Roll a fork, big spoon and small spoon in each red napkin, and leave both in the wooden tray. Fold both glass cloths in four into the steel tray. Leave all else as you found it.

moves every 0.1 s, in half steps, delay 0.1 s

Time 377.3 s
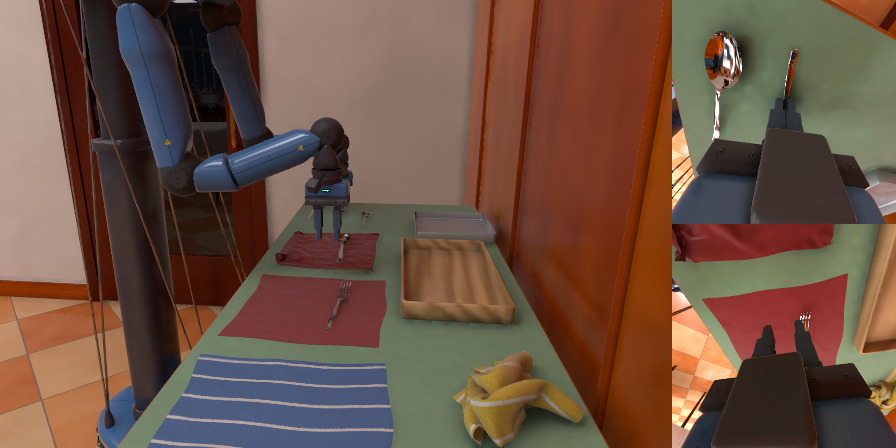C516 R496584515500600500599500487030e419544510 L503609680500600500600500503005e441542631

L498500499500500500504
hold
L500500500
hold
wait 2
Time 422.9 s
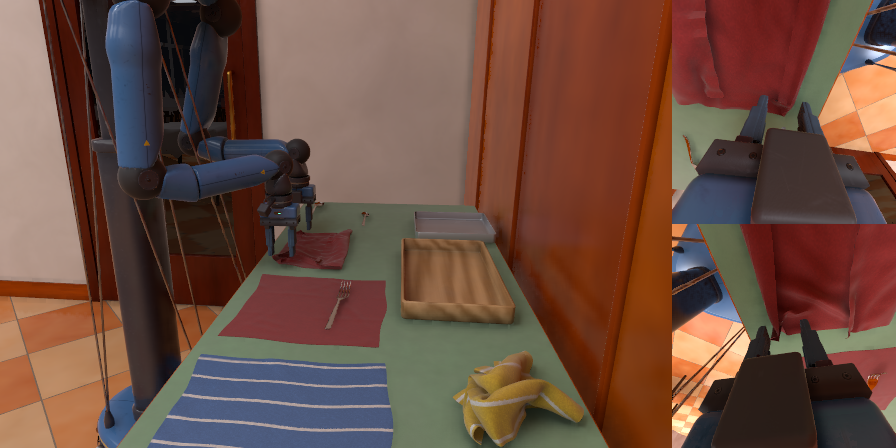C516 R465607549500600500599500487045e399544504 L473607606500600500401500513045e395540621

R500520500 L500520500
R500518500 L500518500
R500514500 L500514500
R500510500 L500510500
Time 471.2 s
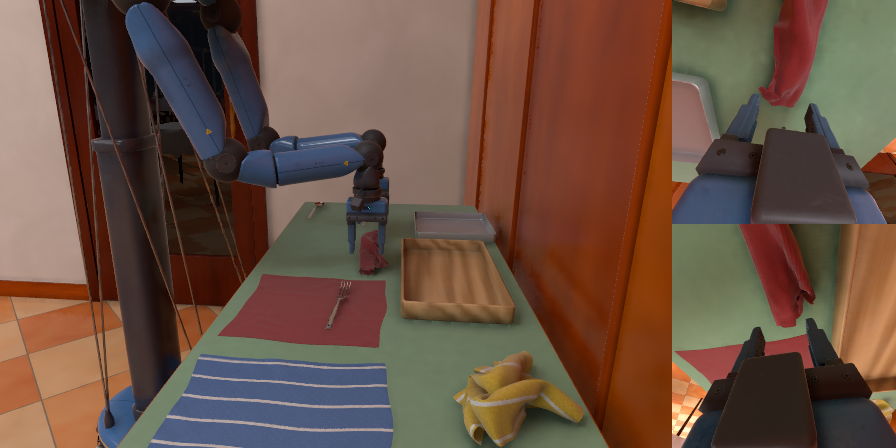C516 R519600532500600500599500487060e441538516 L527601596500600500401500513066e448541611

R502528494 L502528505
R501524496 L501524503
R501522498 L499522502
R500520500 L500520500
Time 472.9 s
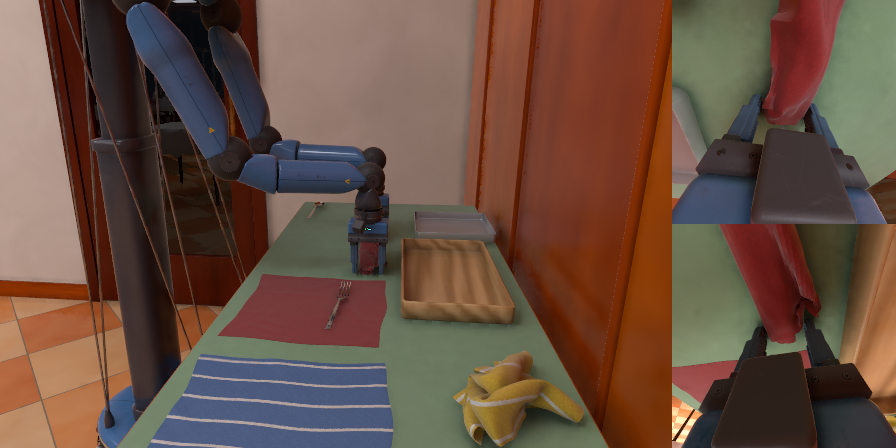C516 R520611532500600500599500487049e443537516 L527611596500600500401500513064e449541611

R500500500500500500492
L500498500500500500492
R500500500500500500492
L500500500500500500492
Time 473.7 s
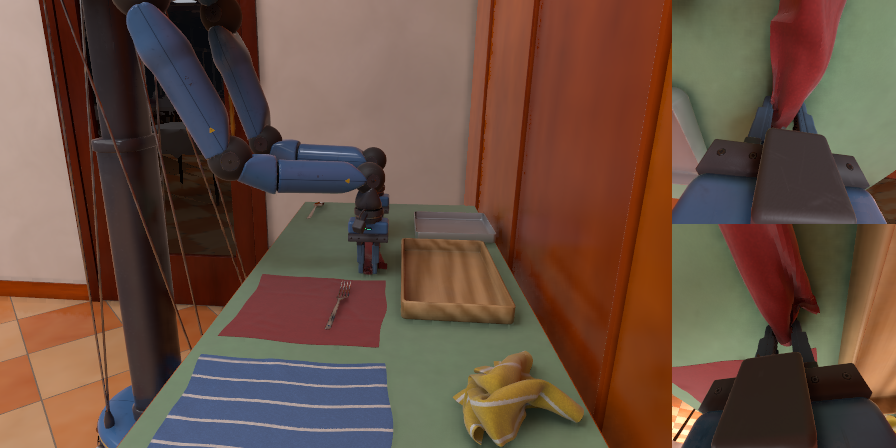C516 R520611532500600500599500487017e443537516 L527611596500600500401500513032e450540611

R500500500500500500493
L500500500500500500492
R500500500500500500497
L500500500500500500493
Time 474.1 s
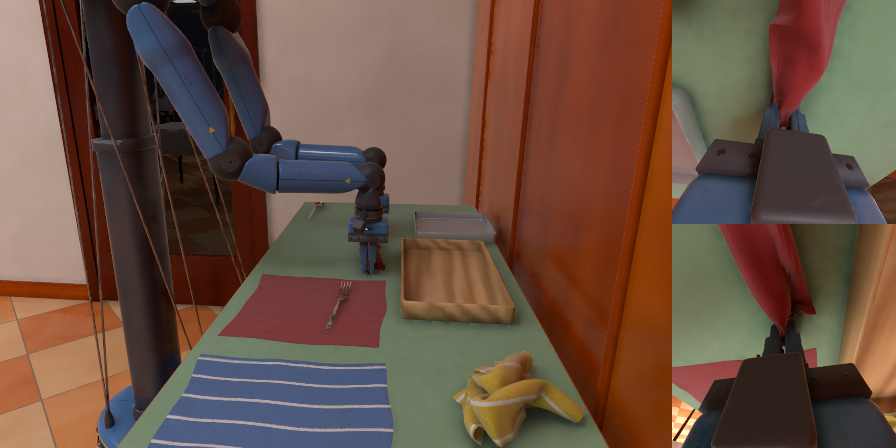C516 R520611532500600500599500487008e443537516 L527611596500600500401500513016e450540611

hold
L500500500500500500497
R500500500500500500497
hold
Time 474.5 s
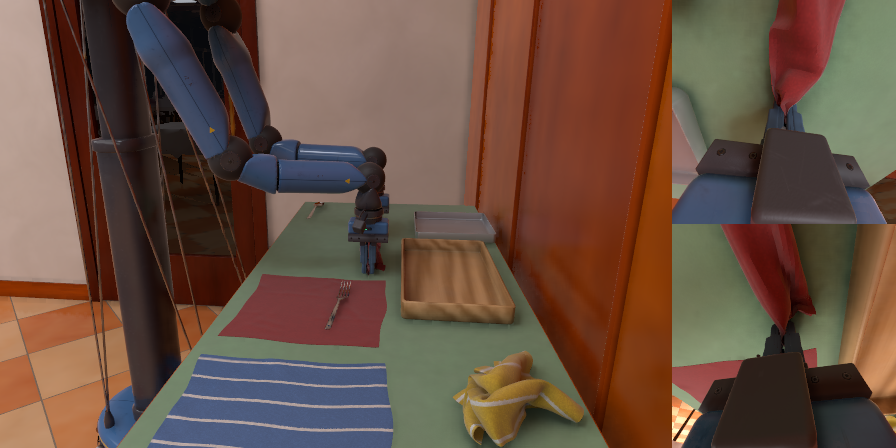C516 R520611532500600500599500487008e443537516 L527611596500600500401500513007e450540611

hold
L500500500500500500497
R500498500 L500498500
R501490498 L500490500501500498500
R501480498501500498500 L501480498
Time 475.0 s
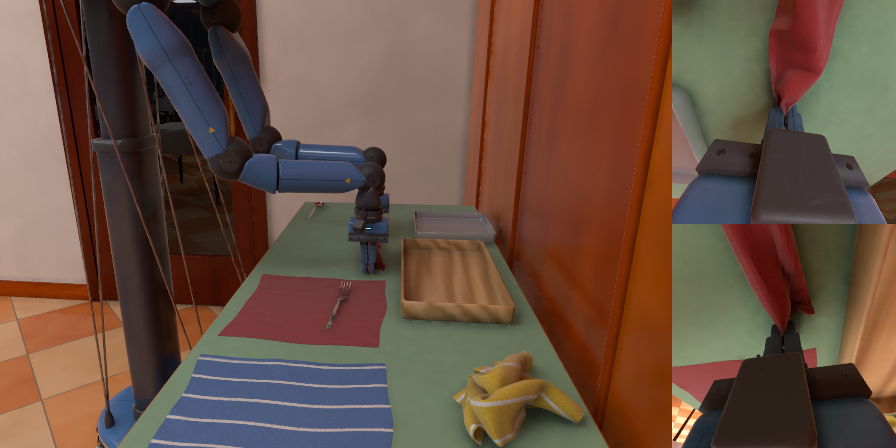C516 R520611532500600500599500487008e443537516 L527611596500600500401500513007e450540611

R501470498499500496497 L501470496501500498500
R501466498 L503466497499500497500
R503464497499500497500 L503464497499500496500
R502464494499500496500 L504464495499500496500
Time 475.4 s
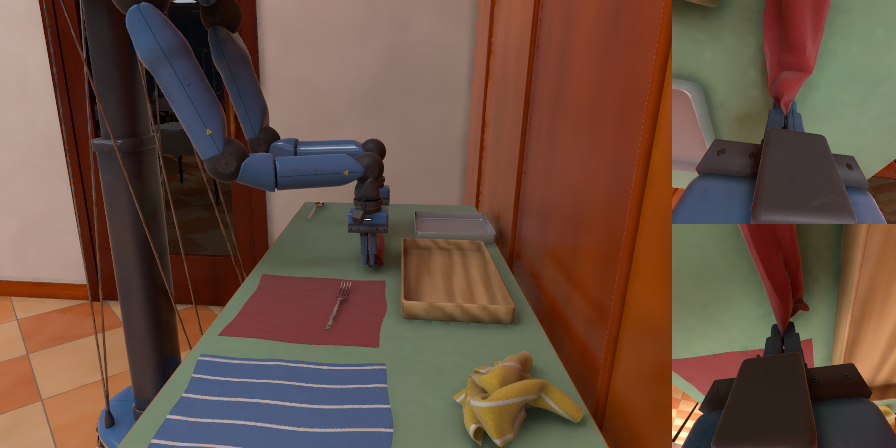C516 R521603531503600500599497487008e441538516 L528603595503600500401503513007e448541611

R502468494499500496500 L505468493
R505472493499500496500 L507470492499500496500
R508474488499500496500 L510474484499500496500
R510478478499500496500 L510478476499500496500
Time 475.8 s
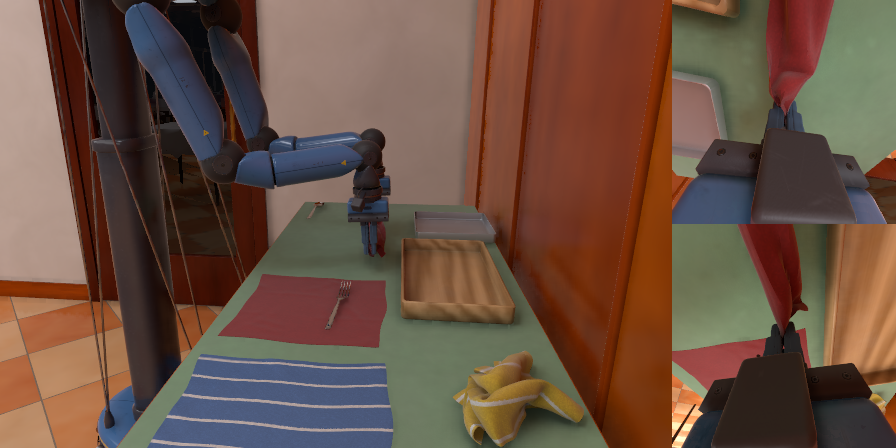C516 R522596529506600499599494487008e439539515 L530597593506600499401506513007e448541610

R516480465499500496500 L516478465499500496500
R522480457499500496500 L522480457500500494500
R526480450500500494500 L525482452498500493500
R527484446498500493500 L527486448498500495500
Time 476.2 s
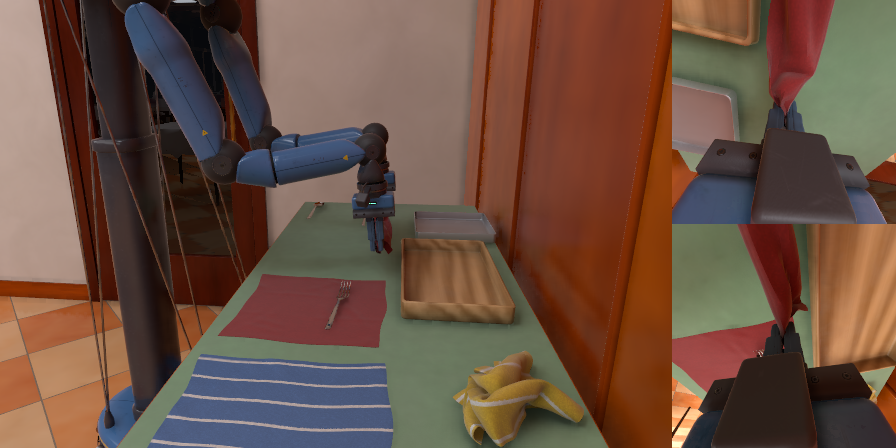C516 R525593522510600499599490487008e440538513 L533593585510600499401510513007e450540608

R527490446498500495500 L527488448499500496500
R527494448498500495500 L526492450500500494500
R530496449498500493500 L530496449498500493500
R532500450500500494500 L532500450498500493500
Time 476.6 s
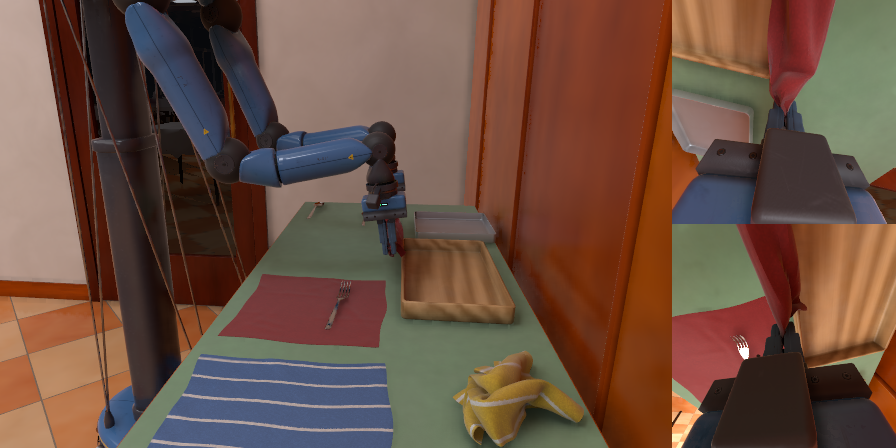C516 R532591510514599498598486487008e443537510 L540591574514599499402514513007e456537604

R535504449500500494500 L535502449498500493500
R537504447498500493500 L537502447498500495500
R537504449 L539502450498500495500
R535504455499502496500 L535504455499500496500
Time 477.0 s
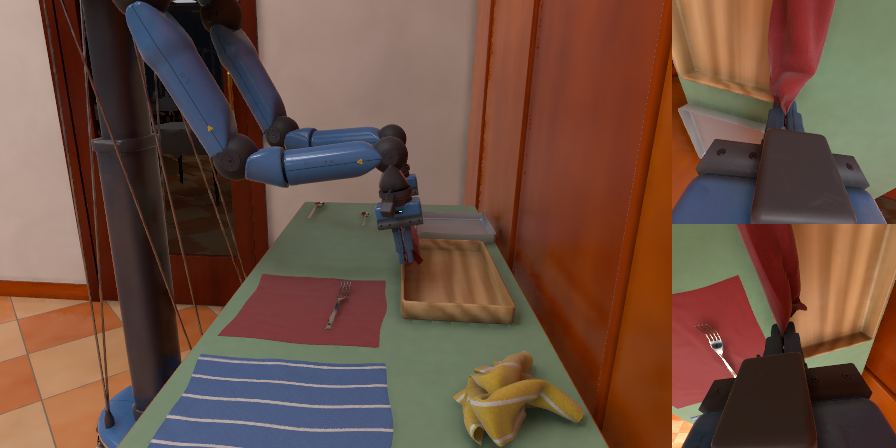C516 R540592498518598498598482488008e448535506 L548592562518598497402518512007e463533598

R527506465 L529506466499500496500
R520508473499500497500 L522508474
R516508484 L512510483
R510514491 L510512491
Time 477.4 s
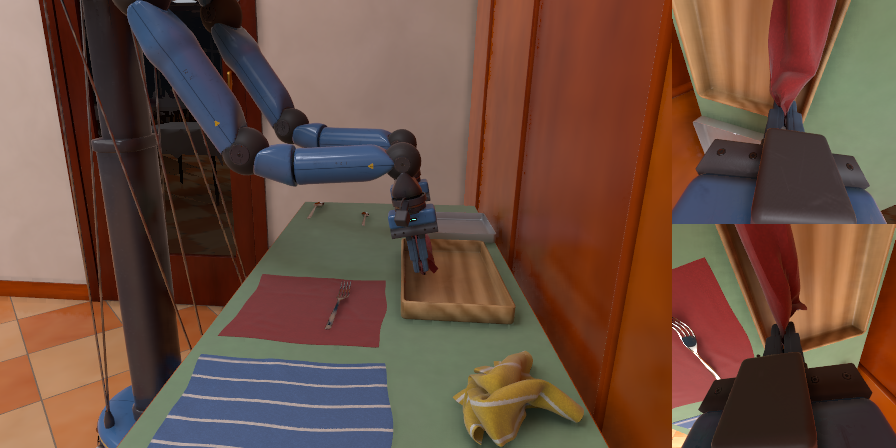C516 R546594491520598497597480487008e454531503 L554594555520598497403520513007e470527592

R507518492 L508518494
R506524494 L508524494
R506526496 L506526496
R506526496 L504526495
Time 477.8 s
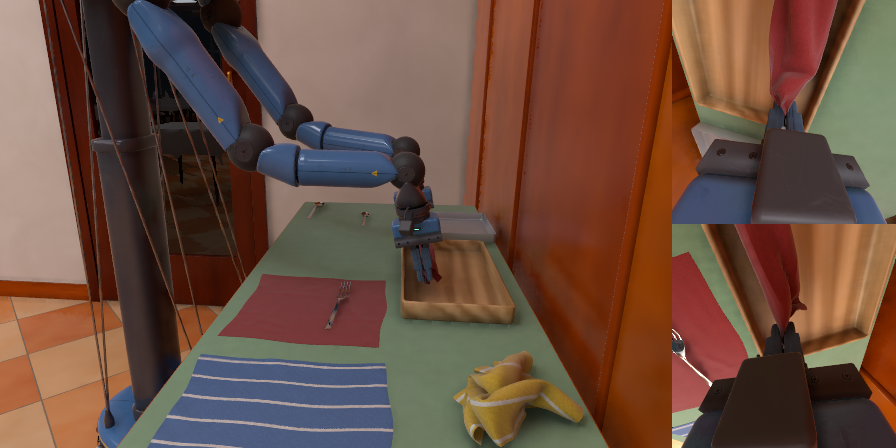C516 R548599489520598497597480487008e458529502 L556599553520598497403520512007e474524590

R503524497 L503522497
R501520498 L500522500
R500518500 L500518500
R500516500 L500516500
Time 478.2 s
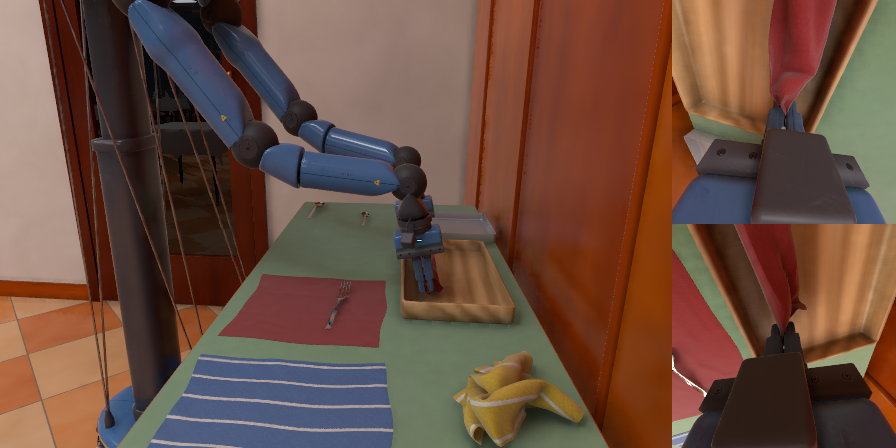C516 R548604489520598497597480487008e459528502 L556604553520598497403520512007e476522589

R499516502 L500516500
R500514500 L500516500
R498512499 L500512500
R498510499 L498508499
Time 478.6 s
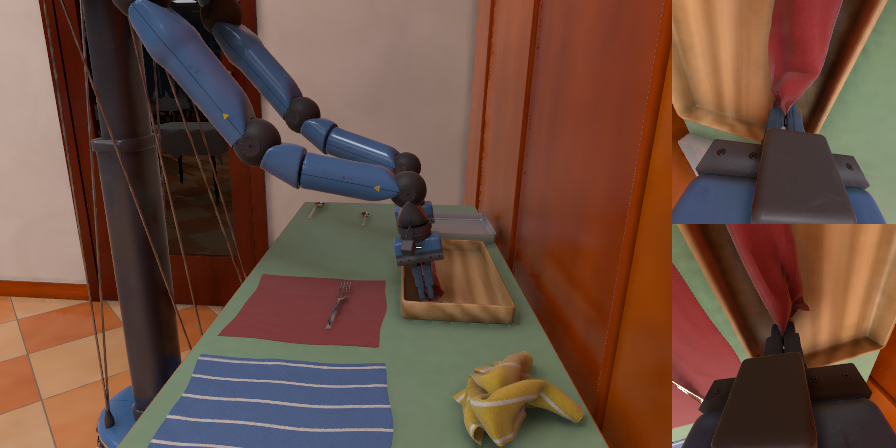C516 R549608489520598497597479487008e461527501 L556608553520598497403520512007e478520588

L500504500
hold
hold
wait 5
R500500500500500500505 L497500501501500498505
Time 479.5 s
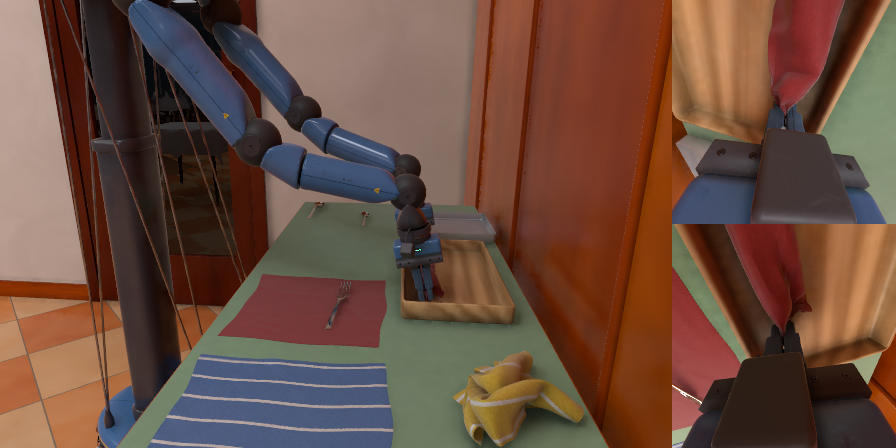C516 R548609489520598497597479487008e461527501 L556609553520598497403520512007e479519587

R500500500500500500503 L498500499501500498504
R500498500500500500514 L500500500500500500515
L502496501
R499498502500500500521 L500498500500500500521
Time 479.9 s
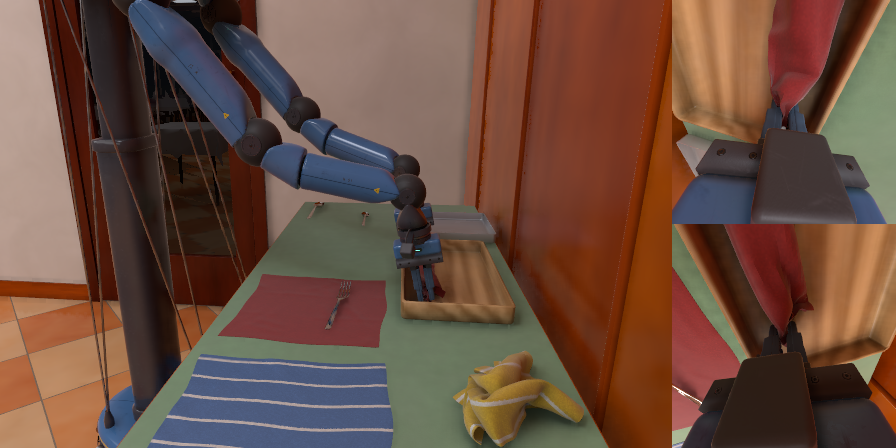C516 R548609489520598497597479487011e461527501 L557609553521598497403521512011e479520588

R499496502 L498498499
R500496500 L498496499
R499496497 L499496504
R498494493 L502494507
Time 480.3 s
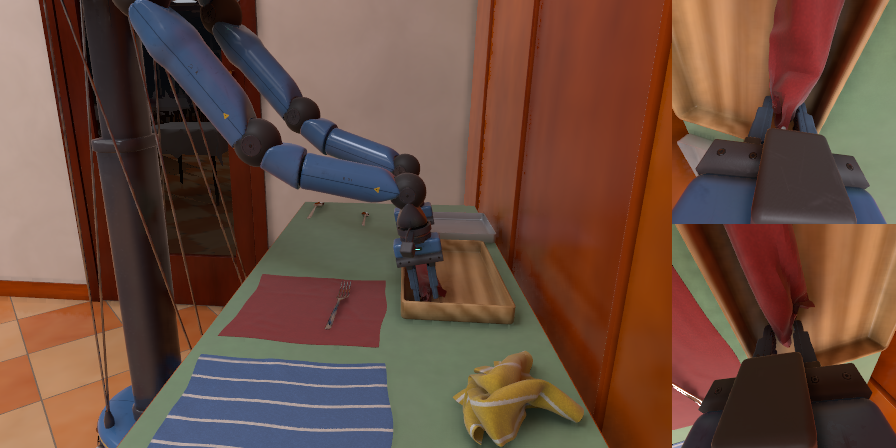C516 R548608489520598497597479487032e461527501 L556608553521598497403521513032e478520588

R498494489 L502494511
R497494484 L503494516
R497494484 L500492517
R498490487 L501490515
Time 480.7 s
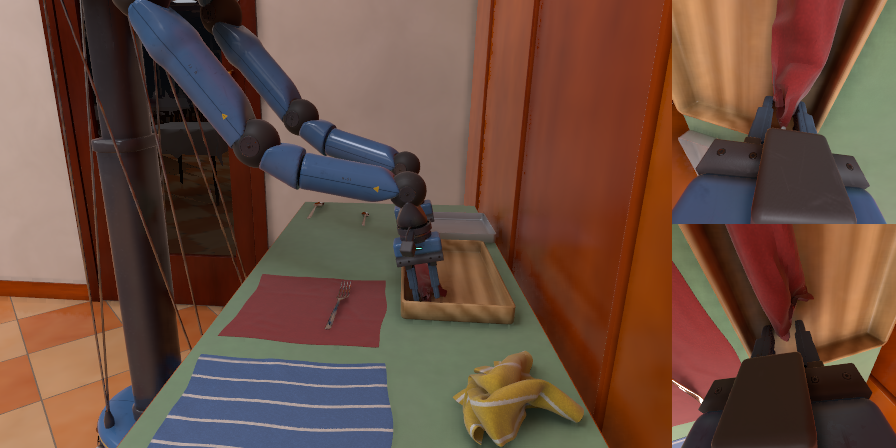C516 R548607486520598497597479487032e460527500 L557607555521598497403521512032e477522589

R497482490 L499484510
R494474494 L496474505
R492464499 L492464504
R489452500 L490454503
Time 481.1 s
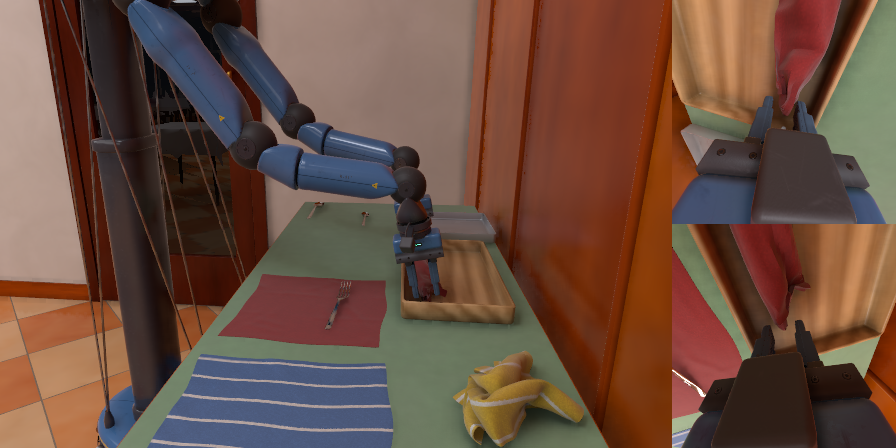C516 R547602484520598497597479487032e457529500 L556602558521598497403521513032e473526592

R487454500 L489454502
R489460500 L489460502
R494476500 L493476502
R500490500 L498490499
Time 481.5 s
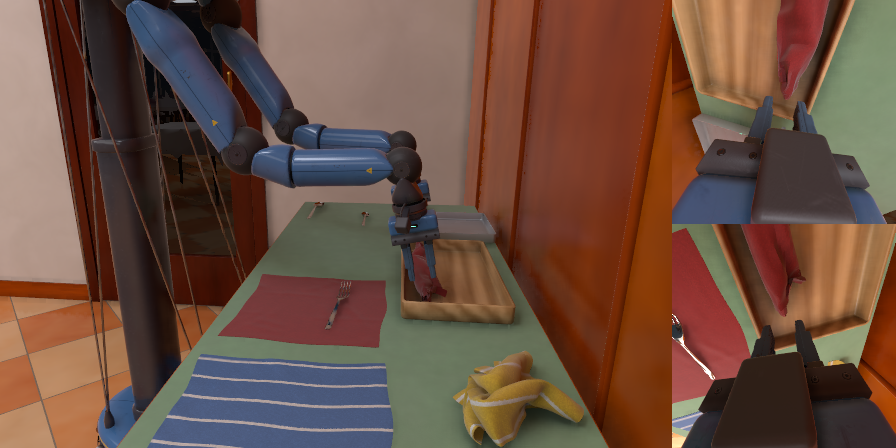C516 R545593484521598497597479487032e454531500 L554593558521598497403521513032e470528594

hold
hold
R498500499 L499500504
R488496498 L488496515499500502500
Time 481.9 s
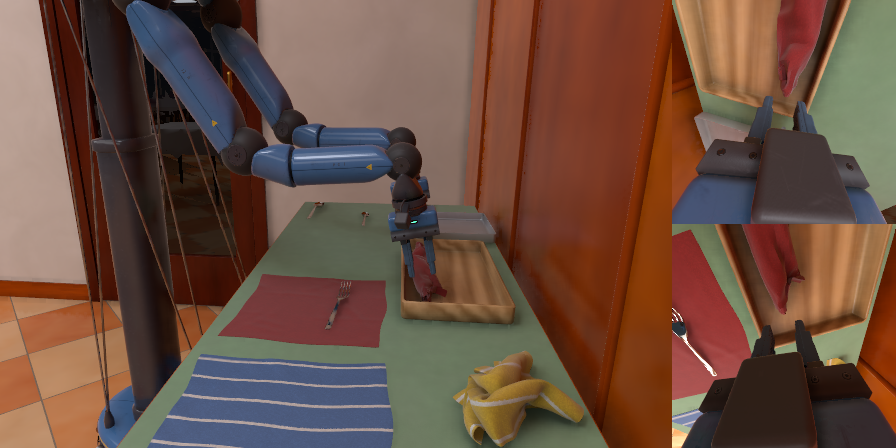C516 R545592484520598497597479487032e454531500 L554592558521598497403521513032e470528594

R478494497501500504500 L477492528501500504500
R470492496502500507500 L469488540501500504500
R463492496502500507500 L463486546501500504500
R460492494501500509500 L456486552500500506500
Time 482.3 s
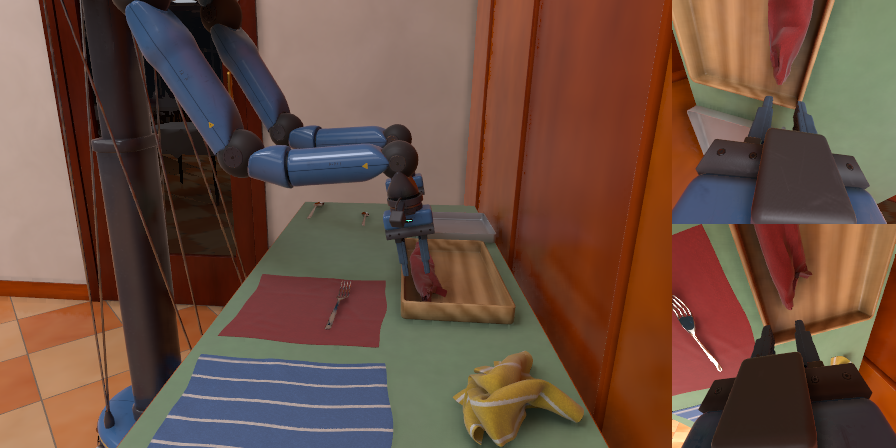C516 R541591483518598498598482487032e452533500 L550591564519598497403519513032e465532597

R456490493500500511500 L454484560502500507500
R454490492500500511500 L452486564502500507500
R452490492500500511500 L452488564502500507500
R452490492501500509500 L452492564502500507500
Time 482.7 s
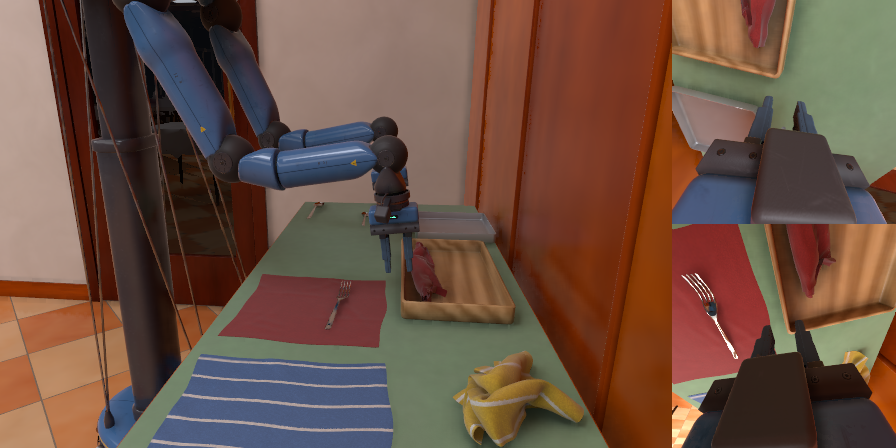C516 R531589482511599498599489487032e447535500 L540587577514599498402514513032e456537604

R456490493503500510500 L452496564
R460492492503500510500 L453498566501500504500
R464492494501500509504 L455500569501500504500
R470494496500500506500 L453504575502500505500
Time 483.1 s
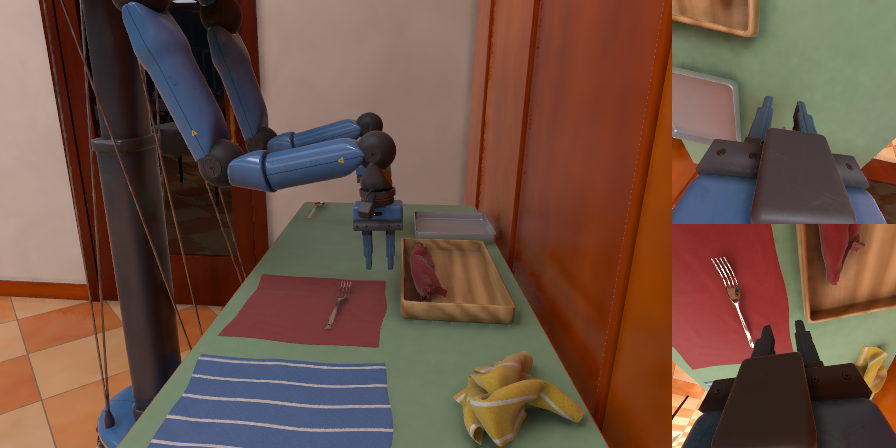C516 R520587480503600500599497487032e441538500 L528586593510599498401510513032e444542612

R478494497501500504500 L449506580502500505500
L448506583501500504500
R498498499499500502500 L449508586501500504500
R500500500 L447510590
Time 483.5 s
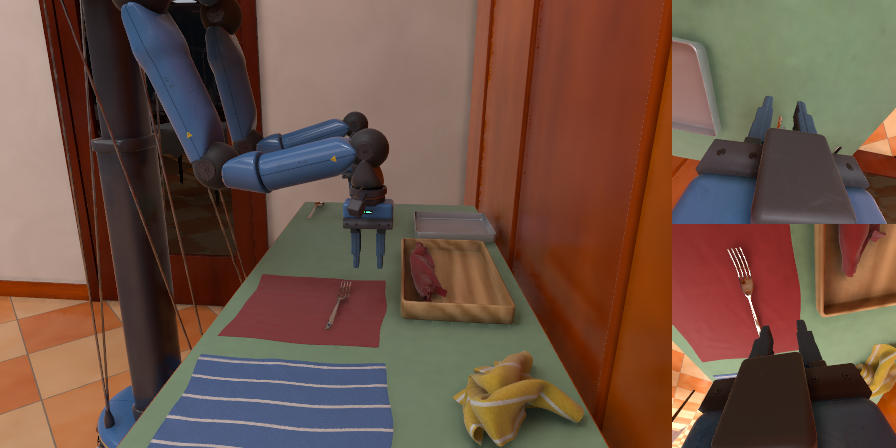C516 R516586479501600500599499487036e440538500 L518587609507600498401507513032e435544615

L447510592503500503500
L446510593502500505500
L446510593
L447510592501500503500
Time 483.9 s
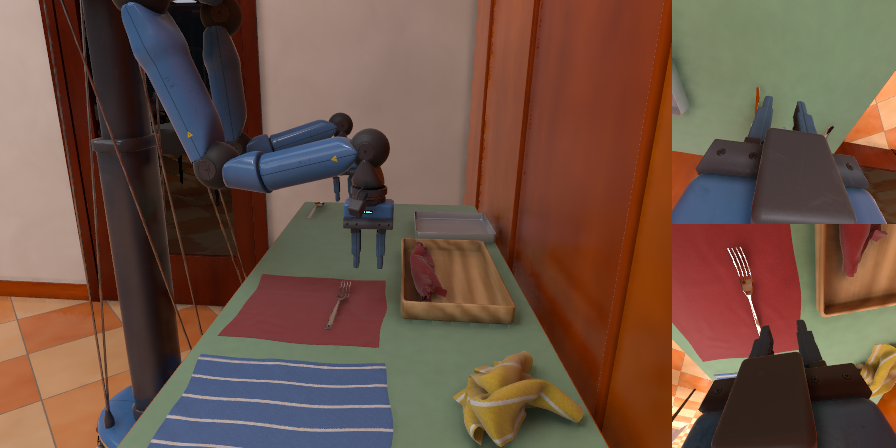C516 R516586479500600500599500487036e440538500 L504590632504600499401504513032e424545616

L450510588503500503500
L453512585503500503500
L456510582
L458510577501500503500
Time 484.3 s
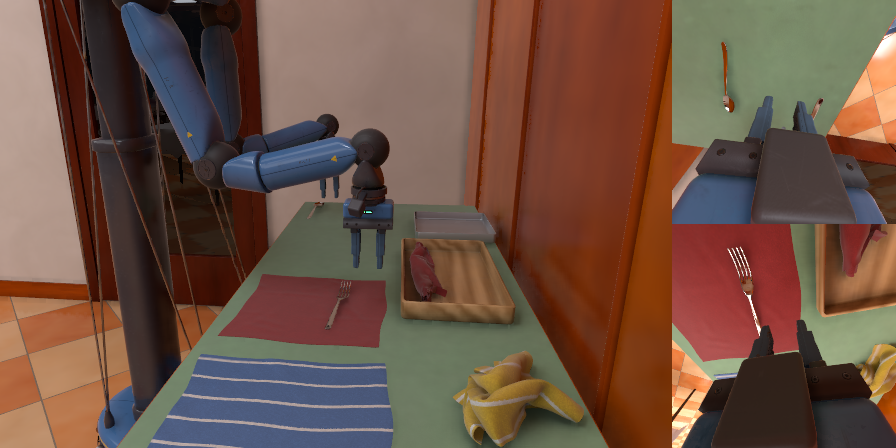C516 R516586479500600500599500487036e440538500 L494592649503600499401503513032e421545615

L460510571
L465508564503500503500
L470506555
L475504546501500503500
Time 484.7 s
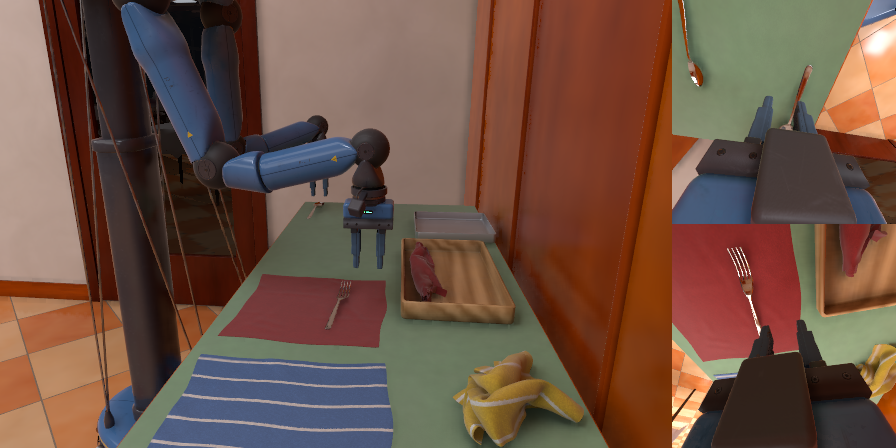C516 R516586479500600500599500487036e440538500 L485594666501600499401501513032e423545616

L481504536
L489502519
hold
hold
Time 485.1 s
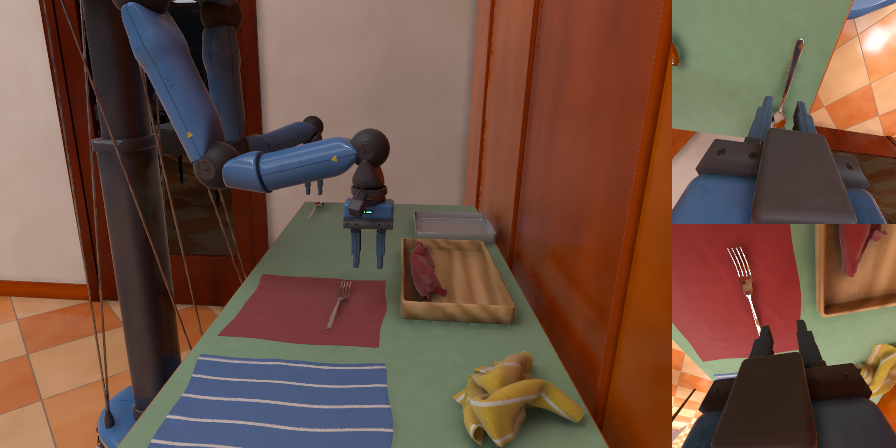C516 R516586479500600500599500487036e440538500 L481595672500600499401500513032e424545617

hold
L501508503
L500518506500502500500
L499524508500504500500
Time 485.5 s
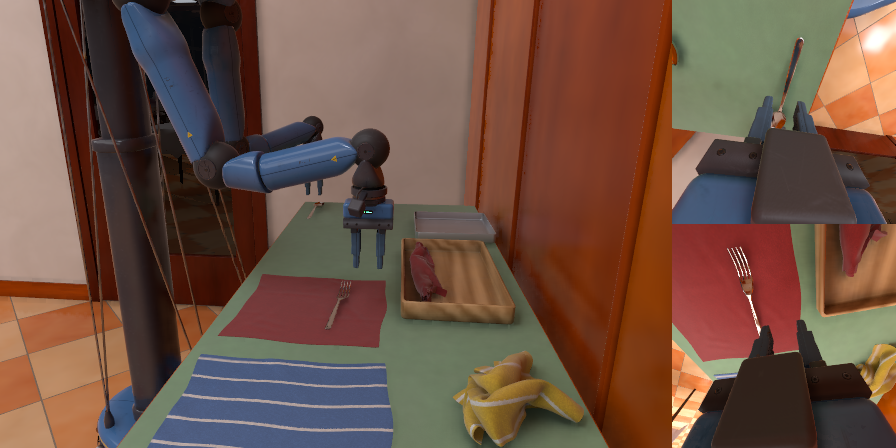C516 R516586479500600500599500487036e440538500 L481595672500600500401500513032e424545617

L499526508500506500500
L501530509502506501500
L499532508502506501500
L499530508500506500500
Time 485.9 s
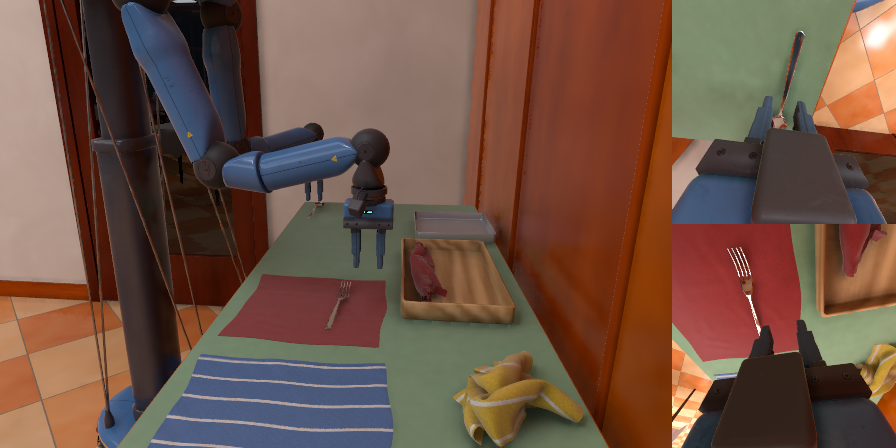C516 R516586479500600500599500487036e440538500 L481603674500600500402500518032e425545618

L499528508500504500497
L500522506500504500497
L498516506500504500497
L499508504
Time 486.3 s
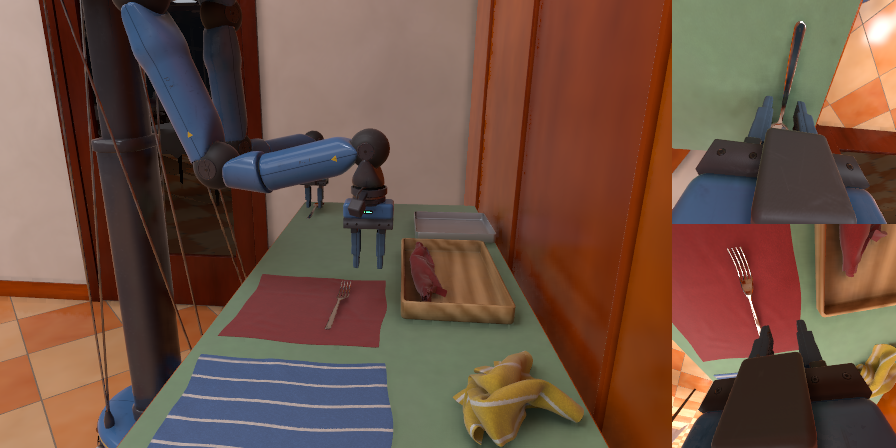C516 R516586479500600500599500487036e440538500 L481608676500600500402500522032e426545619

L500502500
hold
hold
hold
hold
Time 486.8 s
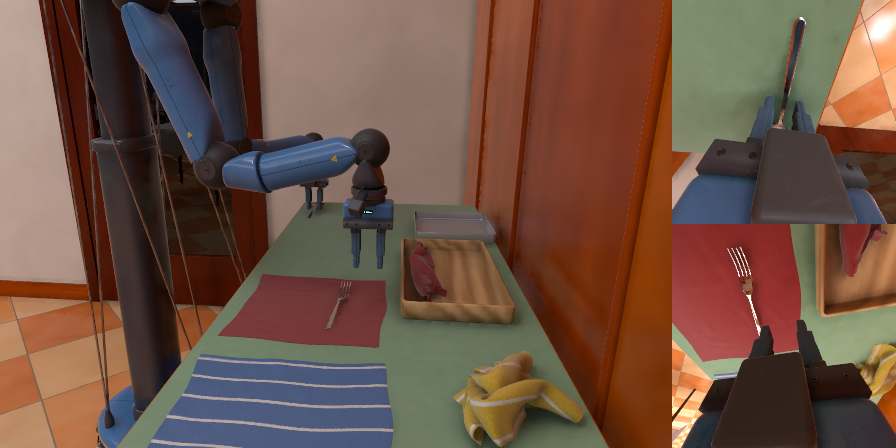C516 R516586479500600500599500487036e440538500 L481609676500600500402500522029e426545619

L500500500500500500494
hold
L500500500500500500494
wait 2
L500498500500500500494
hold
L498500499500500500494
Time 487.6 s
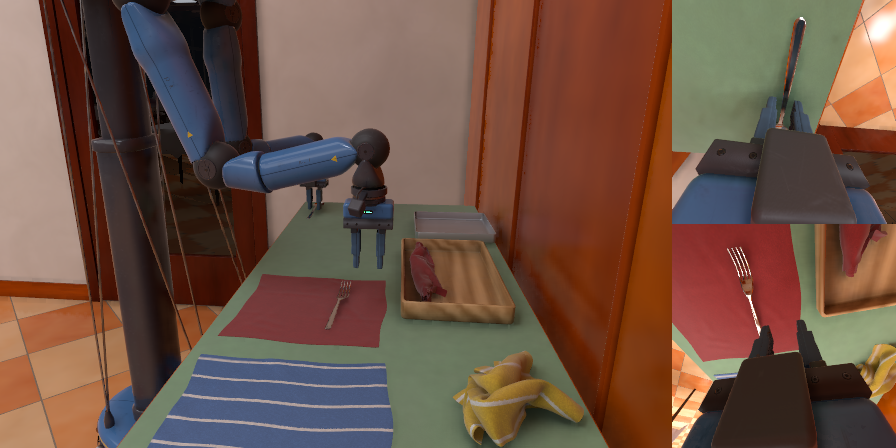C516 R516586479500600500599500487036e440538500 L481609676500600500402500522023e426545619

hold
L500500500500500500494
hold
L500498500500500500496
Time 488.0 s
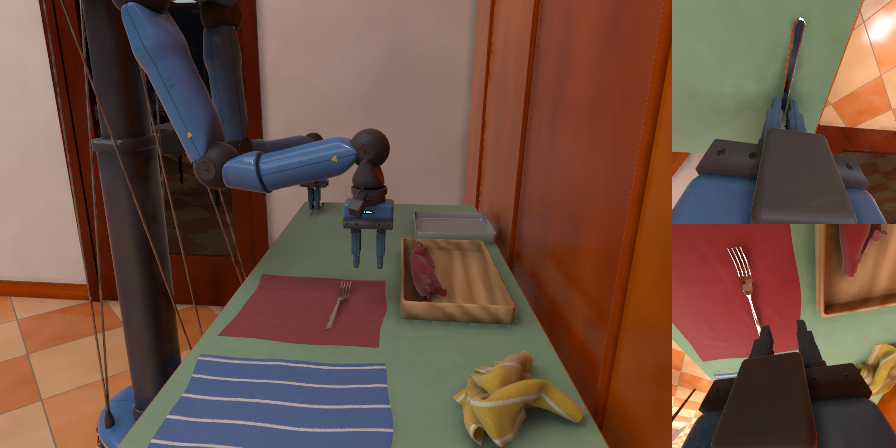C516 R516586479500600500599500487036e440538500 L481609676500600500402500522011e426545619

hold
L499500502500500500497
hold
L500500500
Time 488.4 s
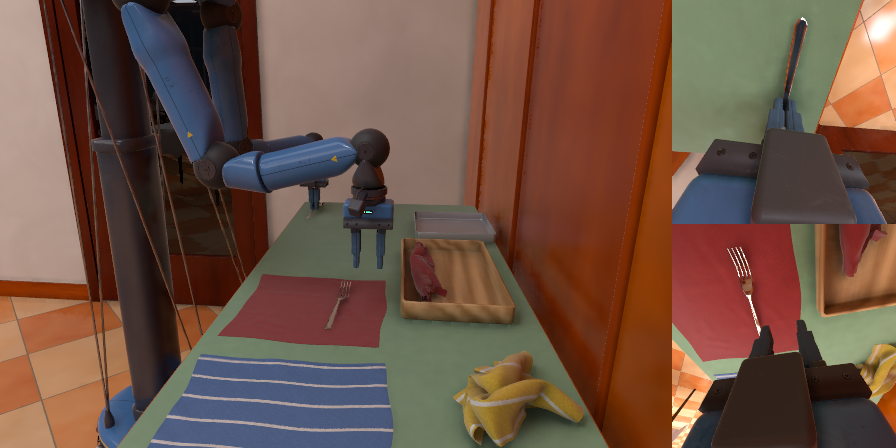C516 R516586479500600500599500487036e440538500 L481609676500600500402500522006e426545619

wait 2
L499488497
L500476494
L503468492
L503464492
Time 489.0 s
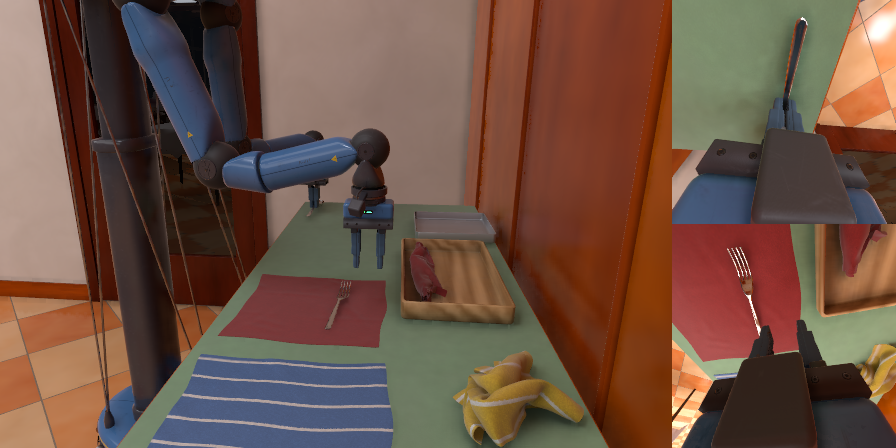C516 R516586479500600500599500487036e440538500 L481606675500600500402500522006e425545618

L503468491
L504474489
L504484482
L504490476
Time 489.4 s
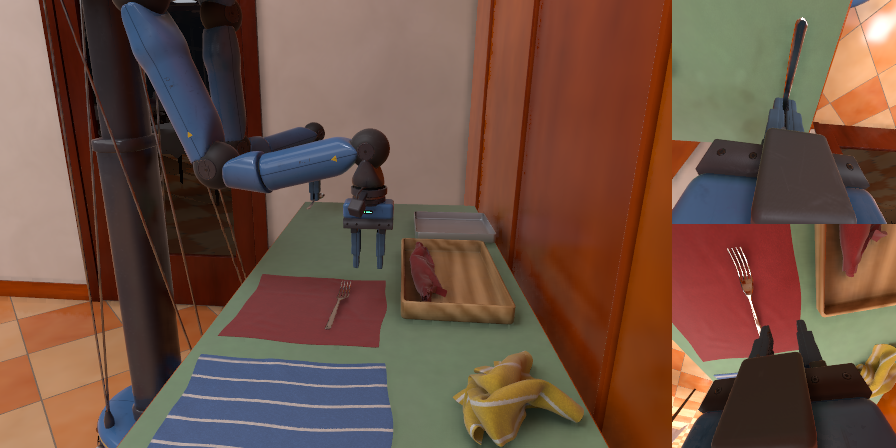C516 R516586479500600500599500487036e440538500 L482599673500600500402500522006e424545617

L505492468
L508492460
L507494450
L509494444
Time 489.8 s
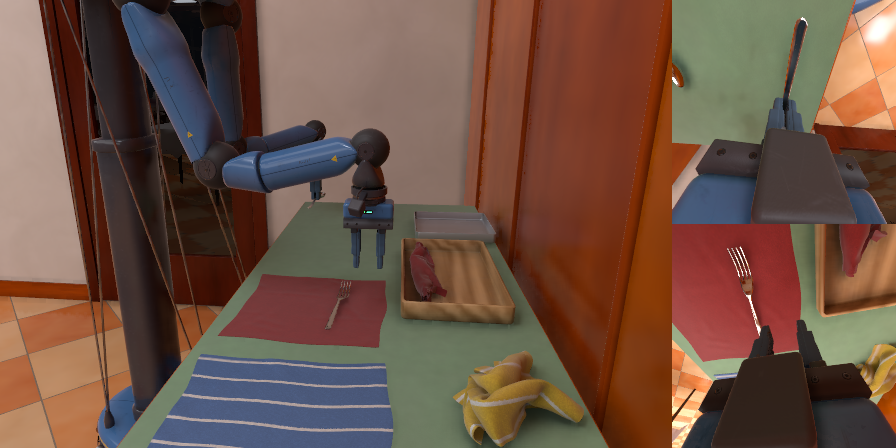C516 R516586479500600500599500487036e440538500 L483598666499600500402499522006e422545615

L510496436
L511496427
L511494421
L513494415
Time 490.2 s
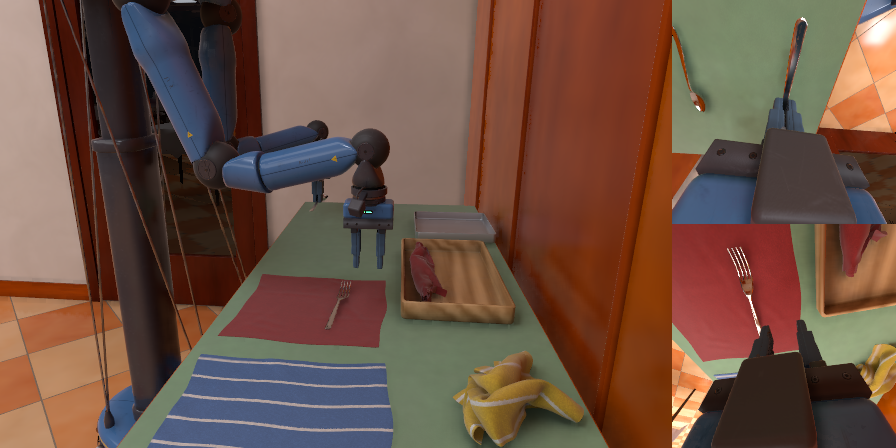C516 R516586479500600500599500487036e440538500 L485597652499600500402499522006e416544612

L513496409
L512496405
L511496402498498499500
L514496399
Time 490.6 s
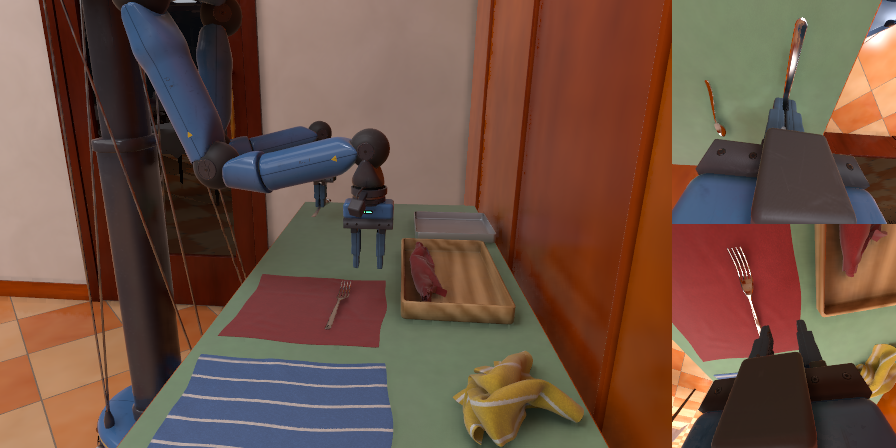C516 R516586479500600500599500487036e440538500 L488596632499600501402499522006e411544613

L515496395
L516496393
L515496391
L515496391498500499500
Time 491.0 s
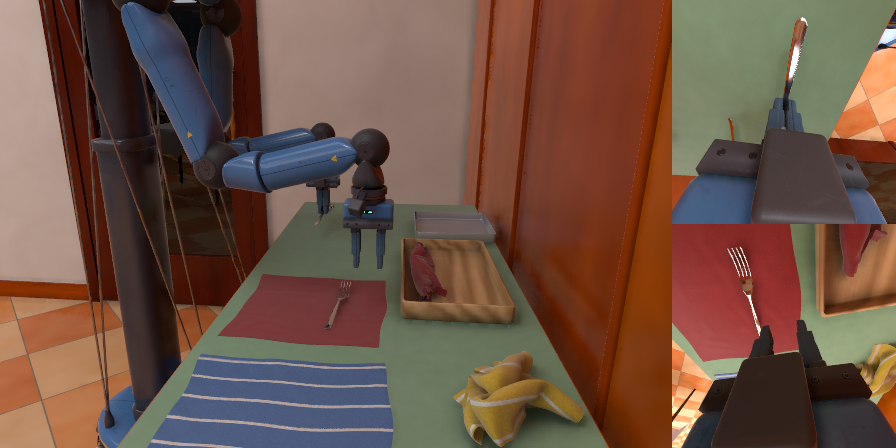C516 R516586479500600500599500487036e440538500 L492595606500600501402499521006e414544617

L517496391
L515498391
L514498393
L516496393
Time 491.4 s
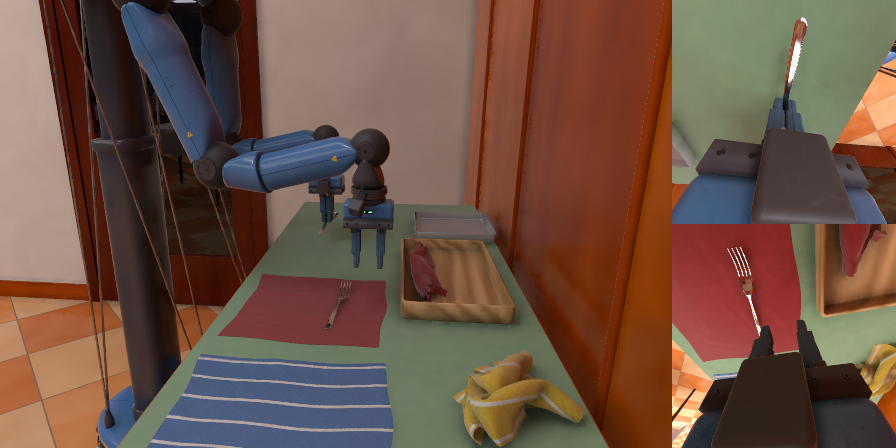C516 R516586479500600500599500487036e440538500 L495594582500600501402500521006e425545615

L515496395
L514496399
L513496403
L513496407
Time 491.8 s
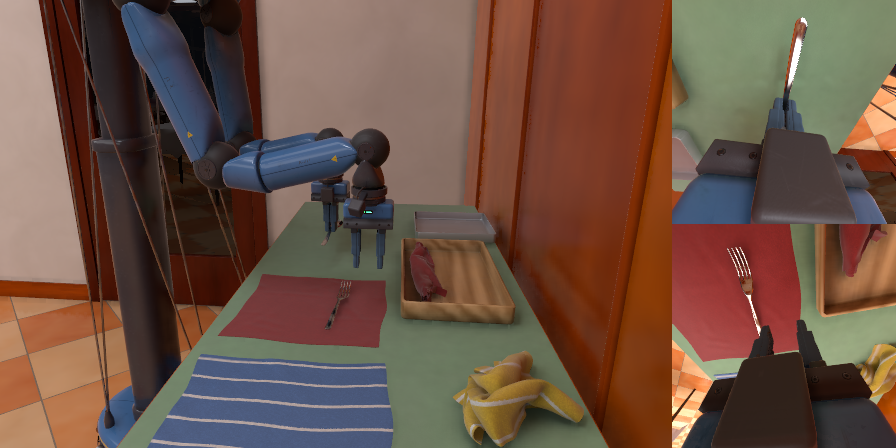C516 R516586479500600500599500487036e440538500 L498594559500600501402500521006e436543605

L513496414
L511496419
L509498425
L509498431
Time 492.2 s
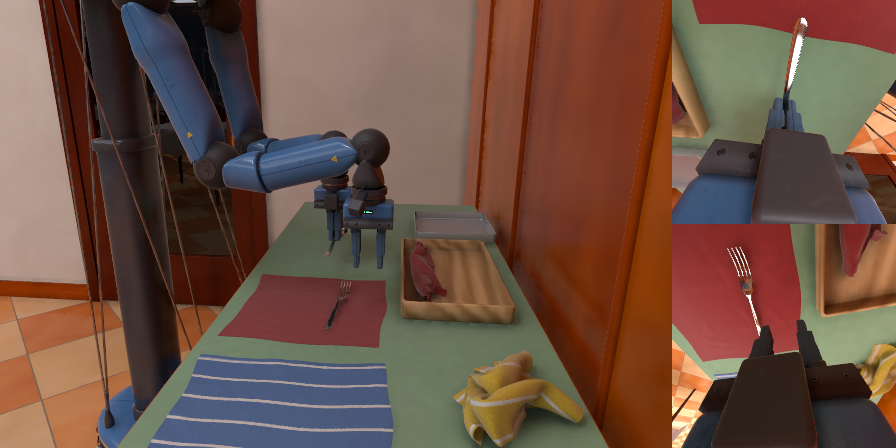C516 R516586479500600500599500487036e440538500 L500594540500600501402500521006e444539594

L508496439
L506496447
L504498457
L506498466
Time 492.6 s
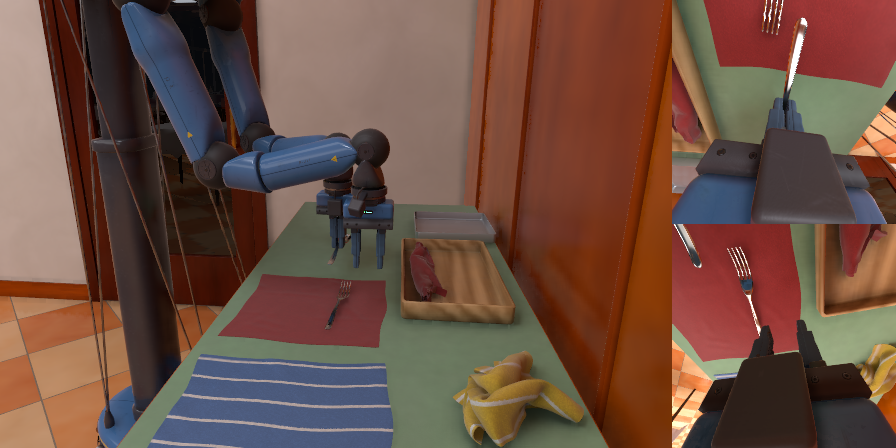C516 R516586479500600500599500487036e440538500 L502593527500600500402500521006e449535586

L504498482
L500498494
hold
hold
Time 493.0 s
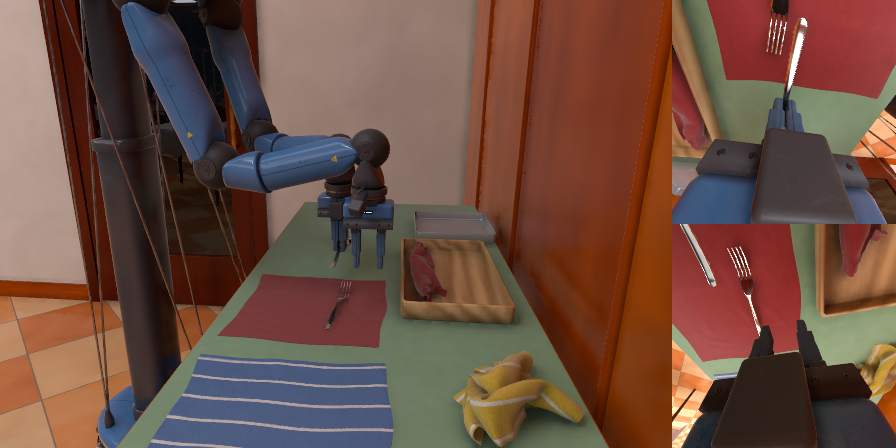C516 R516586479500600500599500487036e440538500 L503593523500600500402500521006e450534584

L499498502 B500499500
B501493500
B502481501
B503468502
B504458502
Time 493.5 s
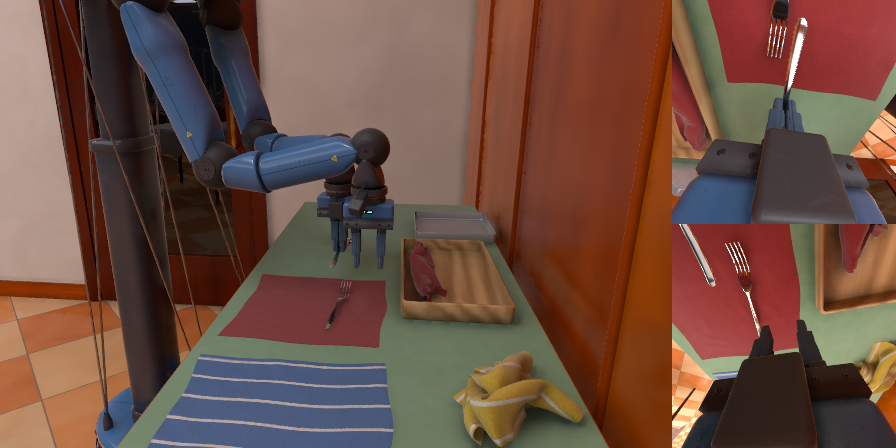C516 R516586477500600499599500487036e440538496 L503593521500600499402500521006e450534580

B504452502
B504451503
B504454503
B504462502
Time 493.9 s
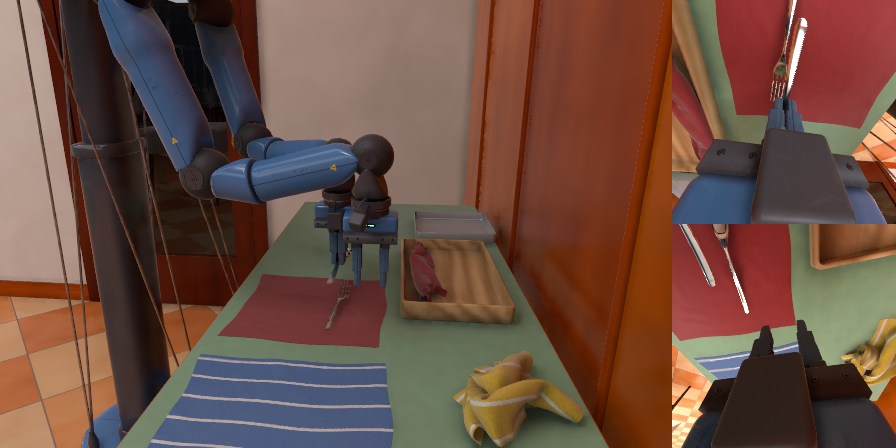C516 R516587456500600500599500488036e439538476 L502593500500600500402500520006e449534560

B503473502
B502485501
hold
hold
